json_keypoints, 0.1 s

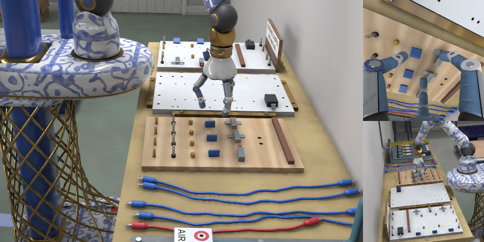R 423 -197 83, 0 1 -100, 99 -15 0, 69, tips 0 -42 147, 37 21 147, -37 21 146. Base. Camera 302 -1434 681, 1 88 -47, 100 0 2
{"arm": {"points": [423.0, -197.6, 203.0, 379.5, -190.4, 82.9, 467.5, -203.3, 83.2], "thumb": [0.0, -42.2, 146.8], "index": [36.9, 20.9, 146.9], "middle": [-36.9, 21.4, 146.5]}, "base": [0.0, 0.0, 0.000]}

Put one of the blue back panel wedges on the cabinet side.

{"arm": {"points": [419.1, -201.9, 196.8, 374.2, -201.9, 77.0, 462.9, -201.0, 76.6], "thumb": [0.0, -42.9, 146.3], "index": [36.8, 20.9, 146.9], "middle": [-36.8, 21.4, 146.5]}, "base": [0.2, 0.0, 0.000]}
